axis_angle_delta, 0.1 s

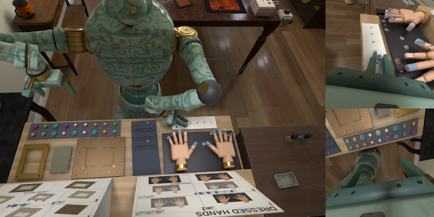R 358 -294 1032, -2 1 -100, 1 -100 -1, 110. L 406 256 805, 25 80 -55, 96 -30 0, 17. Base. Camera 784 75 1682, -47 7 -88, 5 100 5

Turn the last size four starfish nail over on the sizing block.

right position: 0.0 0.0 0.0
left position: 0.0 0.0 0.0; gripper: 1.0
base: 0.0 0.0 0.0
